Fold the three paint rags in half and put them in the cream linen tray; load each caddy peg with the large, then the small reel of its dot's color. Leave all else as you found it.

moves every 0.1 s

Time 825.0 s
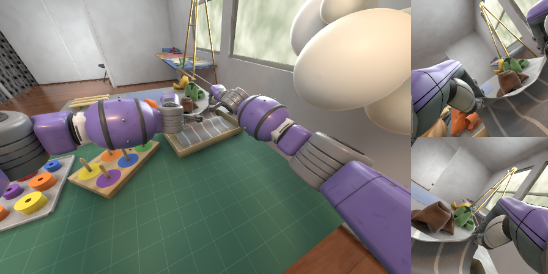C537 R506572407481577561478436574000t515542624i522550626m504547625r488547622e556554293 L466572381484577562520564425000t514460624i522452625m504452626r488453622e416540289 E500537

R501501499497501499500 L500501499497500499500
R501502498496501498500 L501501499496500499500
R501501498495500499500 L501502498495500499500
R503501498495501499500 L502502497495500499500
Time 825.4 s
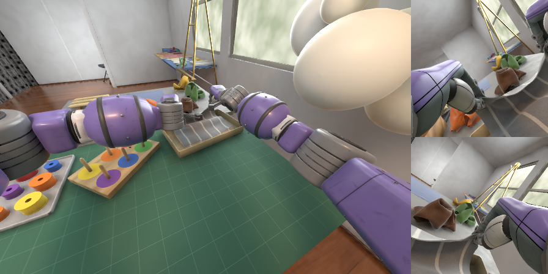C537 R506572406483581557477441577000t515542624i522550626m504547625r488547622e556552294 L466573380485581557520559422000t514460624i522452625m504452626r488453622e416539289 E500537

R503502497494501498500e502488502 L502501496495500499500
R503503496494500498500 L503502495494500498500
R504501496495500498500 L503502495494500498500
R504502496494500498500 L503502495494500499500
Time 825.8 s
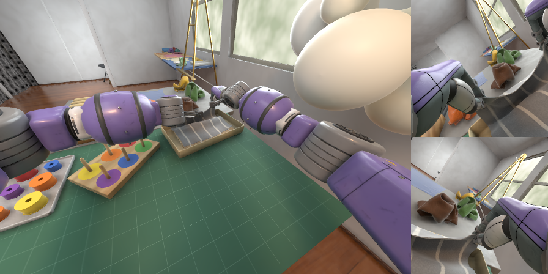C537 R508574404486585550477448582000t515543624i522550626m504547625r488547622e557549294 L467574378487586550522552417000t514460624i522452625m504452626r488453622e416539289 E500537

R504501496494500499500 L503502495495499499500
R504502495494500499500 L503502495494499499500
R504502494494500498500 L504502494494499498500
R505501493494500498500 L504502493494499498500
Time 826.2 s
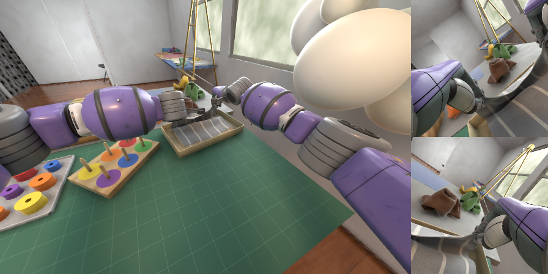C537 R510574402487589543476455586000t515543624i522551626m504547625r488547622e558547295 L468574375488589543523545414000t514460624i522452625m504452626r488453622e417538290 E500537

R505501493494499498500 L505502493494499499500e503495501
R506502492495499498500 L506501493495498499500e505494502
R506502491495499498500 L506502492495498498500
R506503491494499498500 L506503491494498498500
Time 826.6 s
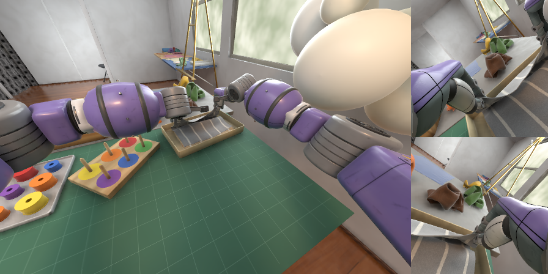C537 R512576398490593535473464589000t515543624i522551626m504547625r488547622e560545294 L471576371489593535526536411000t514459624i522452625m504452626r488453622e419536291 E500537

R506503490494499499500 L506503490494498498500
R506505489494498499500 L506504489495498498500
R508506489494498498500 L507506488495499498500
R508506488495498498500 L508506488495499499500
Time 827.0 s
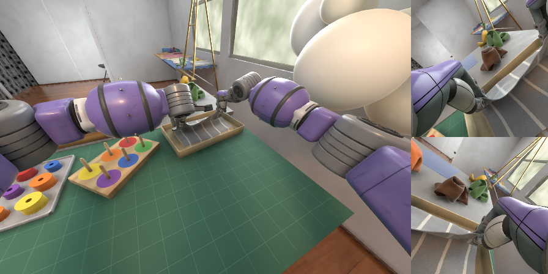C537 R515578393491596526470473591000t515543624i522551626m504547625r488547622e564545293 L474578366491596527530528409000t514459624i522452625m504452626r488453622e420537291 E500537

R507506488496498498500 L508506488495498499500
R507507489497499499500 L508506489496498499500
R506507490497499499500 L506507491497498499500
R506506492 L505507492498498499500
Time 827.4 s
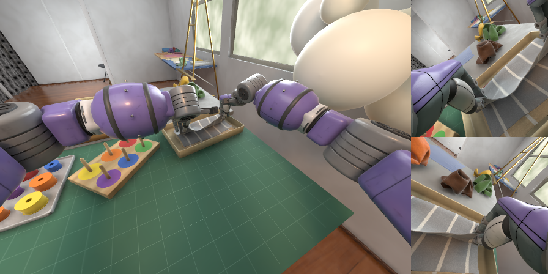C537 R519581388493598521468478592000t515543624i522551626m504547625r488547622e569546292 L477581361492598521533522408000t514459624i522452625m504452626r488453622e422538292 E500537

R504504494498499500500 L504505494499498500500
R503503496 L503503496
L501501498499499500500
L500500499
